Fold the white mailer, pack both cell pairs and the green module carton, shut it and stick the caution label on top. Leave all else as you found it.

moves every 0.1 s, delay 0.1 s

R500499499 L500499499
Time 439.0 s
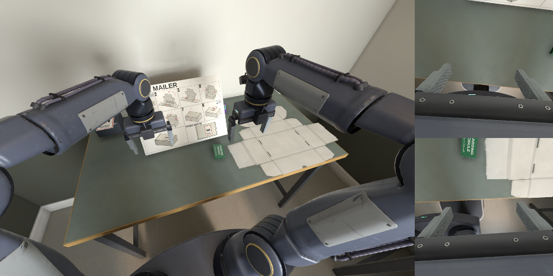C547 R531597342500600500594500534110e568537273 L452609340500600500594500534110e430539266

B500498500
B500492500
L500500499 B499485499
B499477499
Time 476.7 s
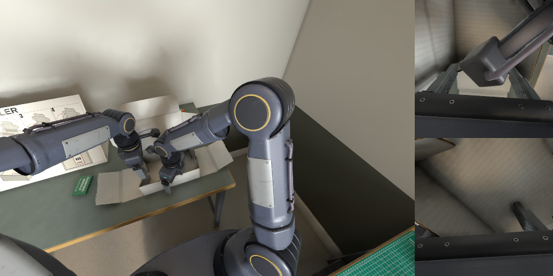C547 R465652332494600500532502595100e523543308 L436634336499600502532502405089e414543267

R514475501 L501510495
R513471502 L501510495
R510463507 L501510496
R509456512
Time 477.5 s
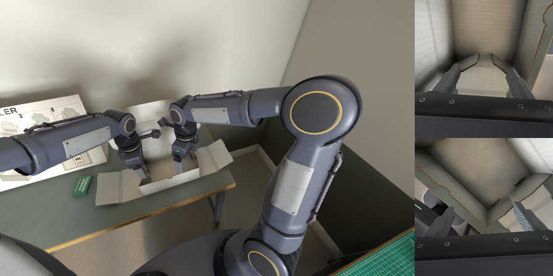C547 R480627340491600496535507593100e541538300 L436635335499600501532501405078e414544267

R547498519491517507500
R546500519491517507460
R546501520491517507460
R546502521491517507460
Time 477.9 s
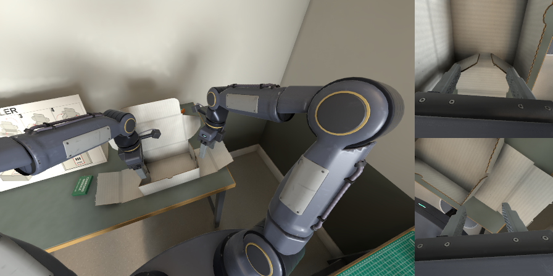C547 R502626350477596486557525578060e553538297 L436635335499600501532501405078e414544267

R544504522491517507460
R543505524491517507460
R542507527491517507460
R539510529491517507466
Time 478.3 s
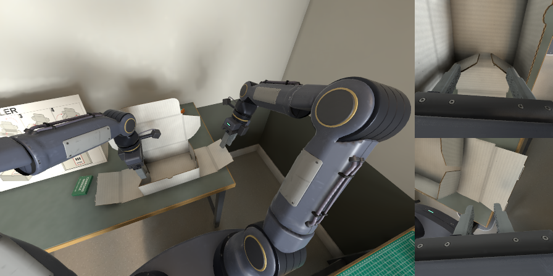C547 R521629360462590481571542557021e557541303 L436635335499600501532501405078e414544267

R532518527491517507500
R524527522491516507500
R508538511493514506500
R495544502495511504500
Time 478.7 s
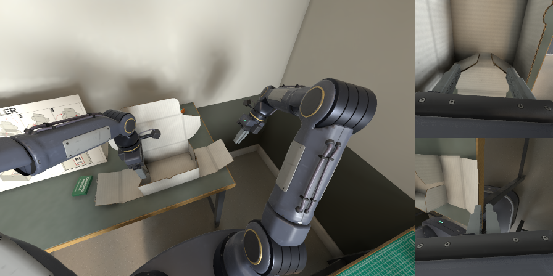C547 R531637369450584479576554536000e558547312 L436635335499600501532501405078e414544267

R492528497
R497509498500502500500
hold
R499499499500500500500
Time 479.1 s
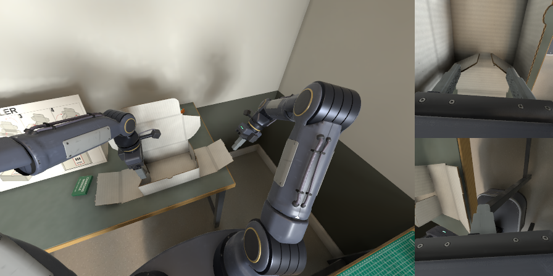C547 R529648369446582481577557528000e559551318 L436635335499600501533501405078e414543267

R499499499
hold
R500501500
R496503500500499500500
R478501493498499504500
R460497486497499509516
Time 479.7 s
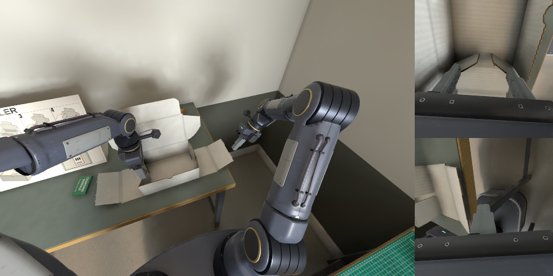C547 R527648369446581480576558528000e558552319 L436635335499600501533501405078e414543267

R459490484496500512500
R468484487496500512538
R476482490496500510500e498497498
R481484492497500507540
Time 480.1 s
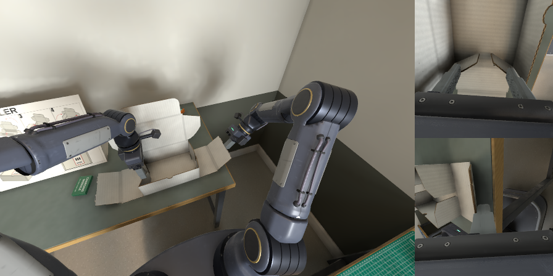C547 R513644364434571475566571525000e558551319 L436635335499600501533501405078e414543267

R478485491499500504540
R480486491500500501540
R479489491500500500528
R477493490
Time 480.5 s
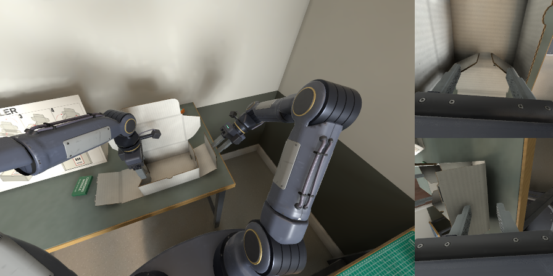C547 R505639361430567474563574524050e557549317 L436635335499600501533501405078e414544267

R474495489
R472496489
R469498488501499499500
R469500488502500497492
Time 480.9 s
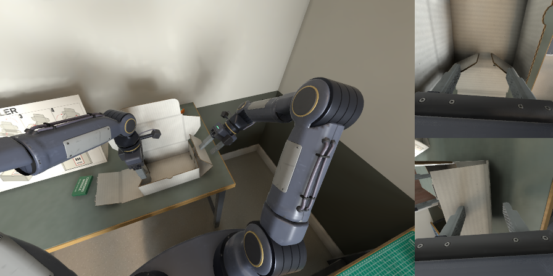C547 R493636356430567474563574523064e553547314 L436635335499600501533501405078e414544267

R469502487505500493500
R471502488508500489500
R481503493509500488500
R491503497509501489500
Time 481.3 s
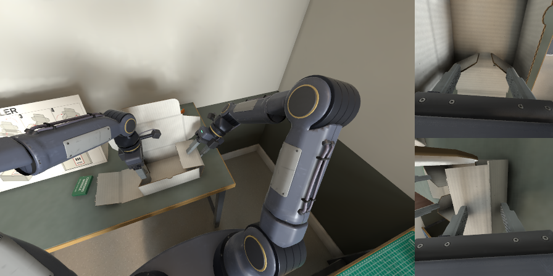C547 R481637352439576480571564529056e548543310 L436635335499600501533501405078e414544267

R497503500509501490500
R498503500509501490488
R498503500509501489500
R496503500509501489500
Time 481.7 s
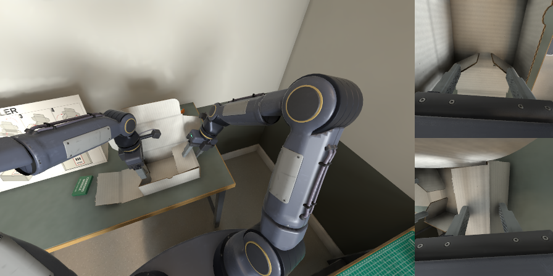C547 R479638352451587492580549535045e544540305 L436635335499600501533501405078e414544267

R497504500510502490497
R497505502511503490500 L500509497
R497506502512503490500
R498507503512503490500
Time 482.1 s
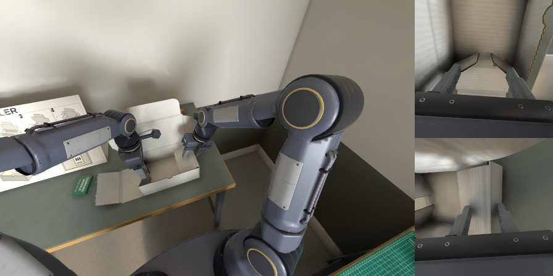C547 R479640353464593504587532538043e541538302 L436635336499600501533501406078e414544268

R498505502508502493500
hold
R499502500501501500500
R500502500
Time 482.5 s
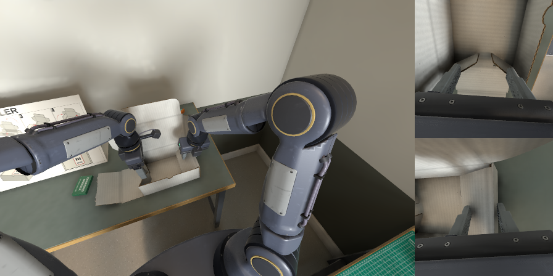C547 R478641354474595516591518538043e535537298 L436635336500600501533501406078e414544268

hold
R500499499 L500500499500500500500
hold
hold
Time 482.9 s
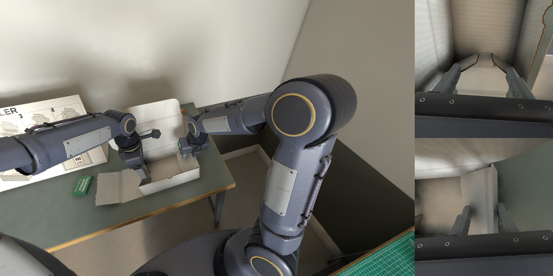C547 R479641353474595517591518538043e536537298 L436635335499600500533500406079e414544267

hold
hold
hold
hold
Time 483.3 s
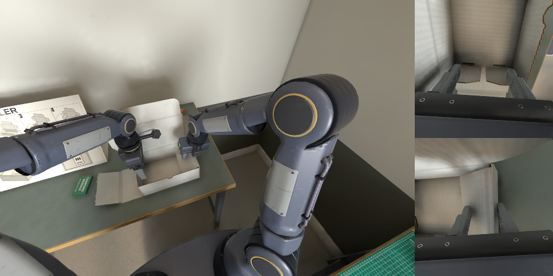C547 R479641353474595517591518538043e536537298 L436635335500600501533501406079e414543267

hold
hold
L498496498500498500500
L495493497500497499500
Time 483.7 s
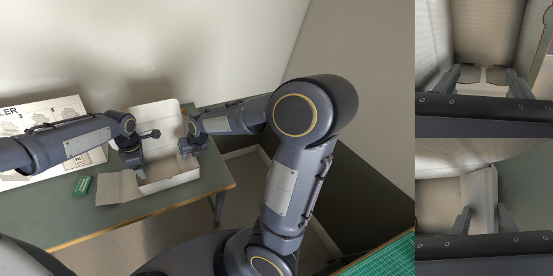C547 R479641353474595517591518538043e536537298 L436635335500600501533501406079e414544267

L488494494
L483498492500499500500
L487504494
R500500500501500499500 L495508498
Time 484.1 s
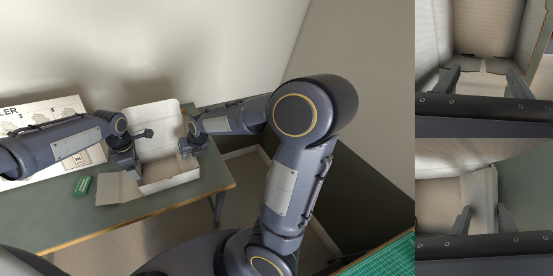C547 R479641353474595517591518538043e536537298 L430634333500600501536500407079e413543263

R501502502506501495500 L499508499
R502504504511502491500 L500506499
R501507504511503490500 L500507499
R500508503508503492500
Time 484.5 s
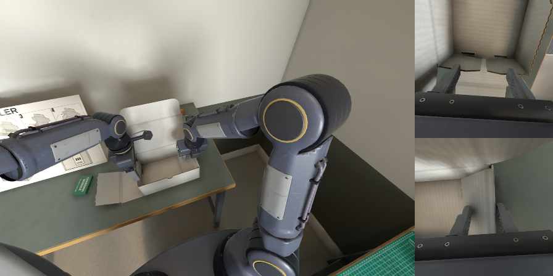C547 R479642355484595528593505537043e529536295 L430635333500600501536501407079e412543264

R500511503505502495500
R501514503
R501516503
R500514502
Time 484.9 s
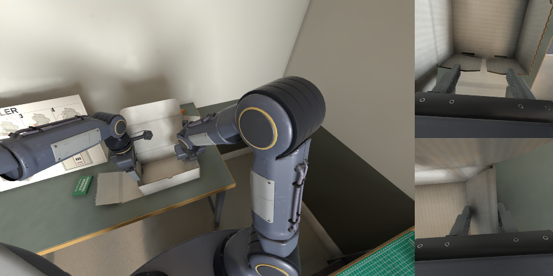C547 R478647356488594532594500535042e522537295 L430635333500600501536501407079e412543264

R500509501
hold
hold
hold
R507498504506502496474
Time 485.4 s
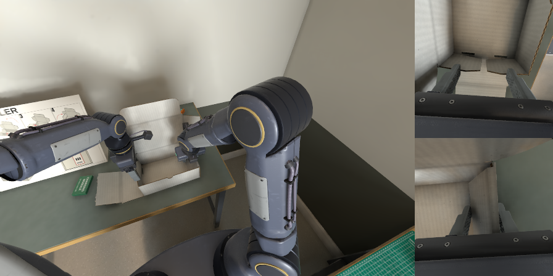C547 R478650357488594532594500535042e520538296 L430635333500600501536501407079e412543264

R512496508513504493500
R510493508516506492500
R507493507515506493500
R506497505510504495500
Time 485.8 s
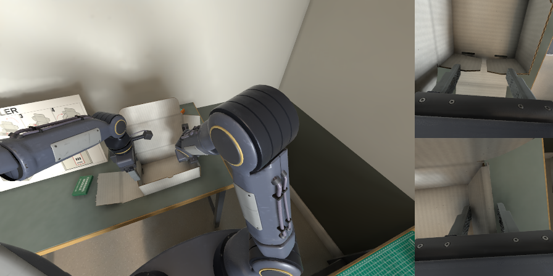C547 R481648359498588548595486529039e508539284 L430635334500600501536501407079e413543265

R506503504505504497500
R501509502
R499511501
R498513500
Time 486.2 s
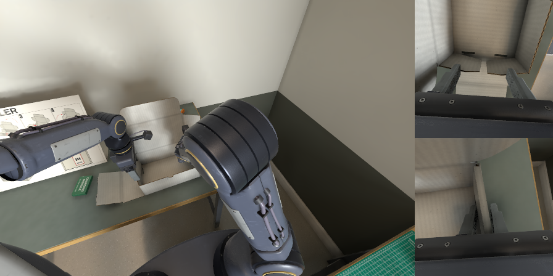C547 R483649360500585552595484527022e504540283 L430635334500600501536501407078e412543265

R498515500
R498514500501502498510
R498513500
R498511500503502498500
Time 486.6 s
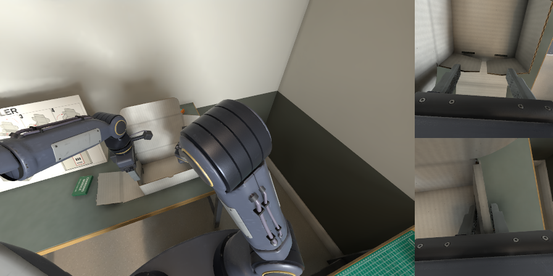C547 R483650360500586551595484527023e503540285 L430635334500600501536501407078e412543265

R497510500502501498500
R497504498497499502493
R497498497491497505500
R498499497488496507500
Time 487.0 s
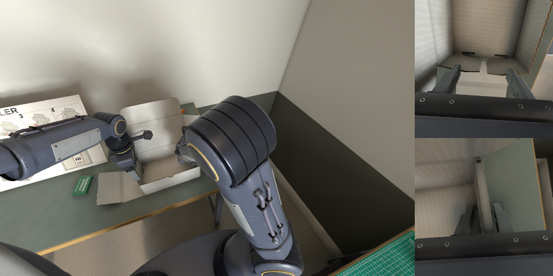C547 R483650359498589546595487530033e512538290 L430635334500600501536501407078e412543264

R498502496488496507500
R498501496491497505500
hold
hold
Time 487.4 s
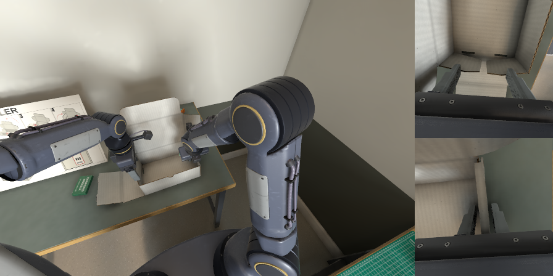C547 R482651358489594533594499535025e522538297 L430635333500600501536501407078e412543264

hold
hold
hold
R501500502500500500475 L500493495
R501500504 L498481491
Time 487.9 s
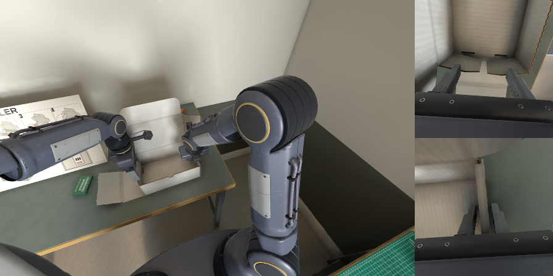C547 R482651358489594532594499535025e523538298 L430634333500600500536500407079e412543263

L493478484
L487484476500499500500
R501501499 L481492475498492497500
R501503499 L477497478497484493460
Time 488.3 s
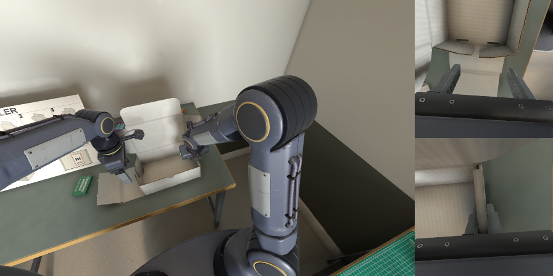C547 R482651359488594532594499535009e523538299 L425627325502600500540499408079e411540253

R500504500 L474500482496479491460
R500505500 L473501486496477490460
L471501487495475490500
L471502488495475490460
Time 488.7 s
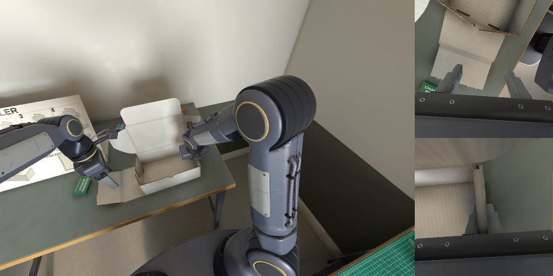C547 R482651359488594532594499535009e523538299 L413627318517599497567486427058e408540248

L472502489495475490460
L471502491496475491460
L470504493496475490468
L470505496496475490500
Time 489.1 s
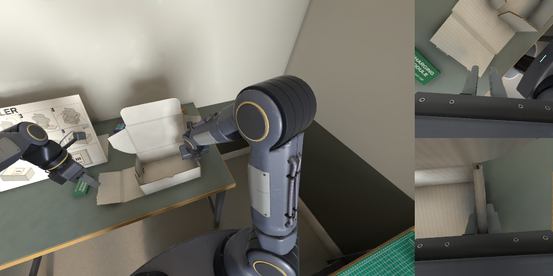C547 R482651359488594532594499535009e523538299 L400629314532595500586471458004e405541247

L470506497495475490500
L470506498495475490500
L472511499496475490500
L477516501496476490500
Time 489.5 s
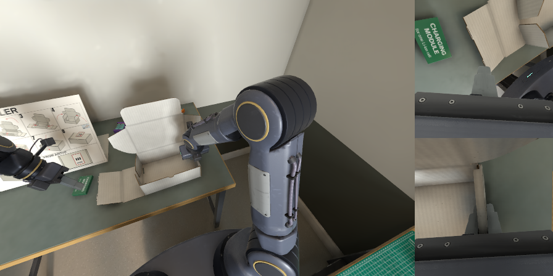C547 R482651359488594532593499535009e523538299 L388632314545589508589456493000e399545250

L487523503496475490500
L499528504496477491500
L506532504496481493500
L508529504498487495500
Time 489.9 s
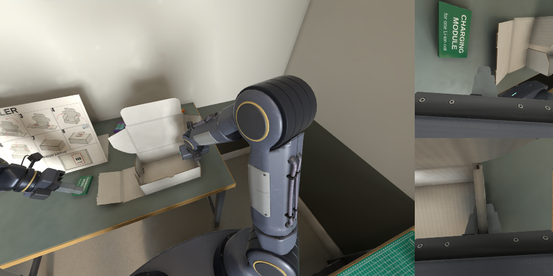C547 R482651359488594532593499535009e523538299 L385644316553583518579444525000e394550254

L506518502499493498500
hold
hold
hold
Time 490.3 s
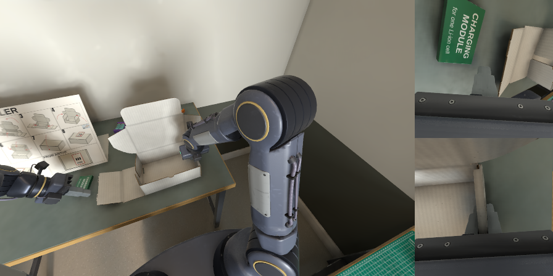C547 R482651359488594532593499535009e523538299 L386649316553582521576443530000e393551256

L522499509503501495500
L542497518505501490516
L543490518505501488500
L531483512505500488538
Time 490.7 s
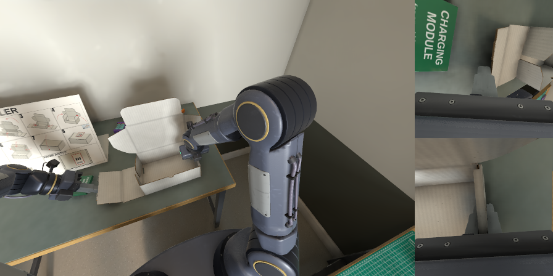C547 R482651359488594532593499535009e523538299 L399647321562575524570433526000e393552257

L524482509504500490500
L521484507502500494540
L522485508501500497540
L520486507501500499540
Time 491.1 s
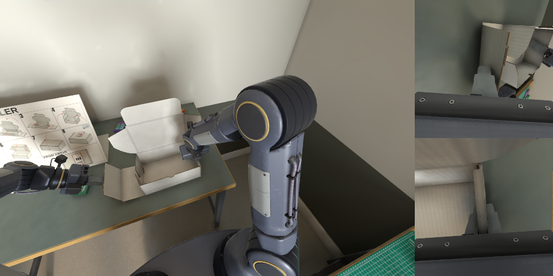C547 R482651359488594532593499535009e523538299 L407640325569567527563426524001e394550255

L521489508501500499540
L523492508500500500540
L527495510500500500534
L529497511500500500517
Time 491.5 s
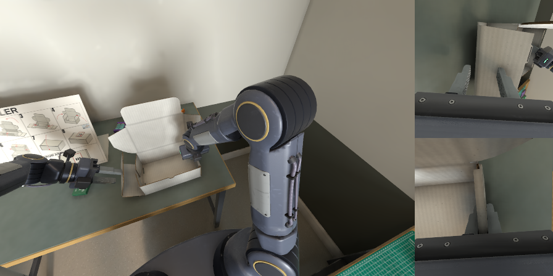C547 R482651359488594532594499535009e523538299 L415637328569567527562426524052e396549255

L530499511500500501500
L531500511499500503492
L532501512499500508500
L529502511499500514500
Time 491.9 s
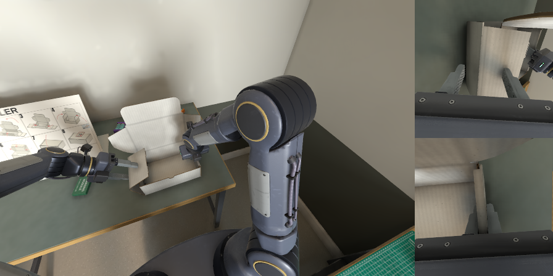C547 R482651359488594532594499535009e523538299 L430637334566570527566429525057e401546257

L519503508499500516500
L508503504499499515500
L502503501499499514500
L501503501500499514487
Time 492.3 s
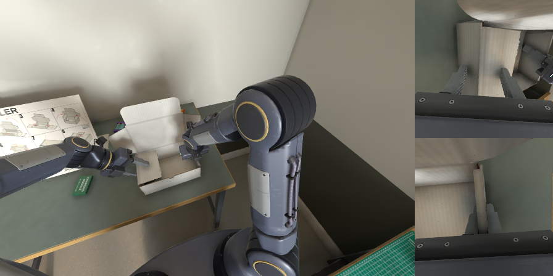C547 R482651359488594532594499535009e523538299 L435638336548583526580445526056e408542257

L502504502500499513500
L503503503500499513500
L502504503500498514500
L501506504501497515500
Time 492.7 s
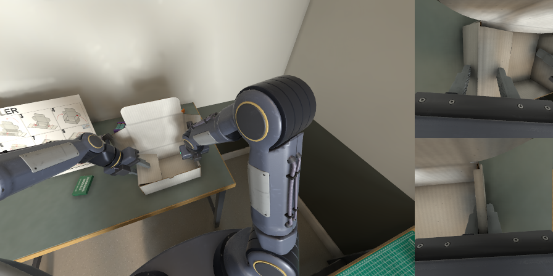C547 R482651359488594532594499535009e523538299 L435639337530592527588463528045e414540257

L500507504502497515500
L500507504502497515500
L499507504502497515500
L499507503502497515496
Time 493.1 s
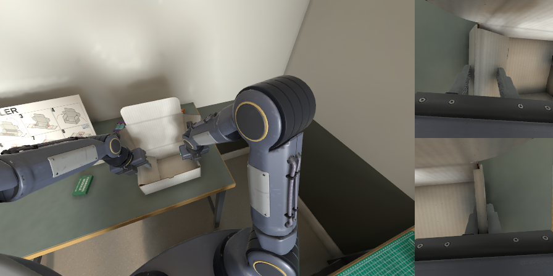C547 R482651359488594532594499535009e522538299 L434641338508595530593483532044e423537259

L498507503502496515497
L497507503502497514500
L497510502501498509496
L497514502
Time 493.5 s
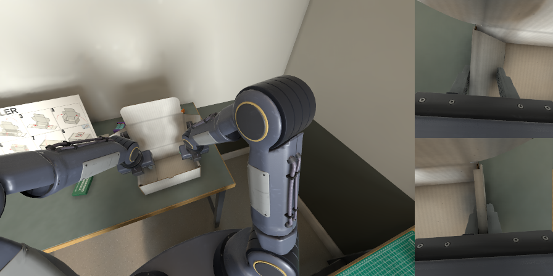C547 R482651359488594532594499535009e522538299 L433644339488594533594499535041e434537262

L497517502
L498516501
L499510500500500501500
hold
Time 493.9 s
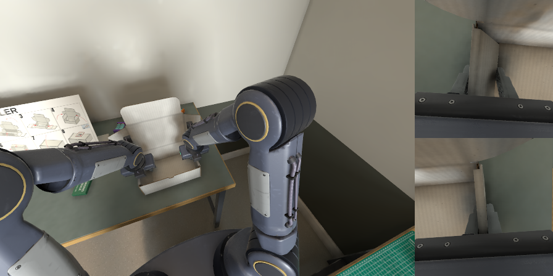C547 R482651359488594532594499535009e522538299 L433649340488594533593499536041e435538266

hold
L499500499
hold
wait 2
L493498499502498507476
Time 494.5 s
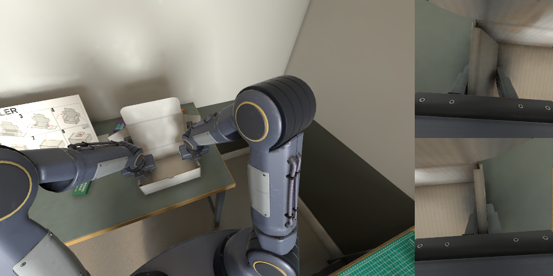C547 R482651359488594532594499535009e522538299 L433650340488594533593500535040e436538267

L487495498505495513500
L487493499506494516500
R501505499 L489493500506494516500
L492497500504496511500
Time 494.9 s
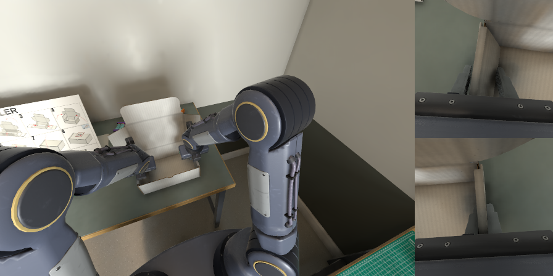C547 R481651359488594532594500535009e522539299 L429648340469587538590514541034e452538266

L494502499
L499509501
L501512501
L501515501500498503492
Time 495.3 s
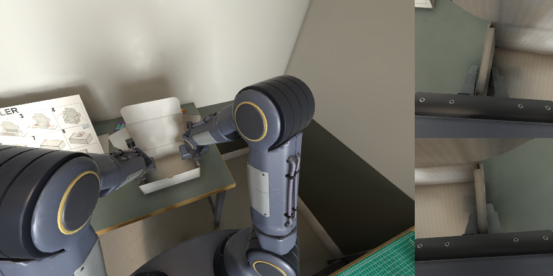C547 R482651360488594532594500535009e522539299 L427648340466585540589516543022e456539267

L501515501
L501515501499497503503
hold
L501514501
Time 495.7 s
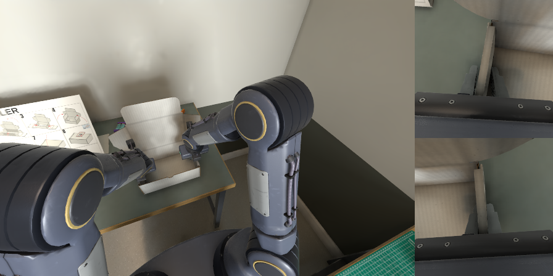C547 R482651360488594532594500535009e522539300 L427650340466586539589516542025e456539268

L502511501500498502500
L504505501499500496500
L505499500497503490500
L504499499496504487500
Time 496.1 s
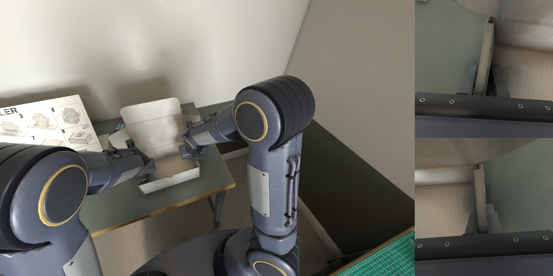C547 R481651359488594532594500535009e522538299 L428650339474590536591510540025e446538267

L504501498496505486500
L504501499497503491500
hold
hold
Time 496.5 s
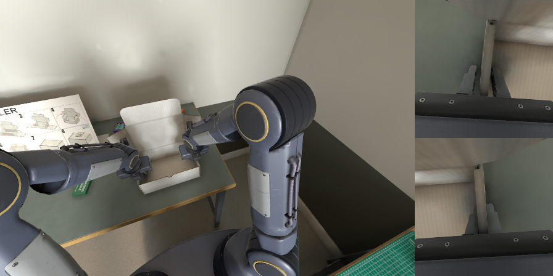C547 R482651359488594532594500535009e523538299 L430651339488594532593500536025e433538266

hold
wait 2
R502502499 L501499499501500500475
R502499500 L500499500
R497499506 L495499506
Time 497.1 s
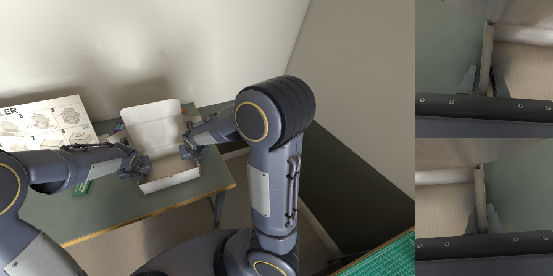C547 R482651359488594532594500535009e523538298 L430650339488594533593500536025e433538266

R490499514 L489500514
R484499521 L485500521
R482499524 L482500524
R482499525 L481500525
